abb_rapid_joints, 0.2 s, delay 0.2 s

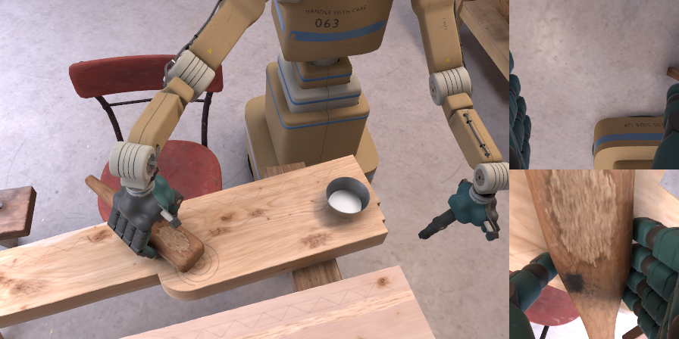R joints 64 55 40 -143 105 -147, 641 -614 706, 0 -1 -100, 58 -82 1, 72, tips 0 -51 181, 43 46 184, 14 46 184, -14 46 184, -43 46 184. L joints 53 14 54 14 -95 97, 680 242 483, 0 0 -100, 0 -100 0, 156, tips 0 97 180, 43 -93 183, 14 -93 183, -14 -93 183, -43 -93 183. Torso joints 241. Camera 1226 -487 1699, -58 12 -81, 19 98 1
T_ROB_R: MoveAbsJ [63.6,54.6,39.9,-143.4,105.4,-147.1], vmax, fine, tool0;
T_ROB_R: g_MoveTo 71.8;
T_ROB_R: Set_thumb [0.0,-51.5,180.6];
T_ROB_R: Set_index [42.7,46.1,183.9];
T_ROB_R: Set_middle [14.2,46.1,183.9];
T_ROB_R: Set_ring [-14.2,46.1,183.9];
T_ROB_R: Set_little [-42.7,46.1,183.9];
T_ROB_L: MoveAbsJ [53.1,13.8,54.0,14.5,-95.5,96.9], vmax, fine, tool0;
T_ROB_L: g_MoveTo 156.4;
T_ROB_L: Set_thumb [0.0,96.6,180.2];
T_ROB_L: Set_index [42.7,-93.4,183.4];
T_ROB_L: Set_middle [14.2,-93.4,183.4];
T_ROB_L: Set_ring [-14.2,-93.4,183.4];
T_ROB_L: Set_little [-42.7,-93.4,183.4];
Set_torso [241.0];

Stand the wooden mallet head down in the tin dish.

T_ROB_R: MoveAbsJ [63.6,54.6,40.2,-143.3,105.7,-146.9], vmax, fine, tool0;
T_ROB_R: g_MoveTo 53.5;
T_ROB_R: Set_thumb [0.0,-29.0,177.0];
T_ROB_R: Set_index [42.7,34.9,182.6];
T_ROB_R: Set_middle [14.2,34.0,182.6];
T_ROB_R: Set_ring [-14.2,34.0,182.6];
T_ROB_R: Set_little [-42.7,34.9,182.6];
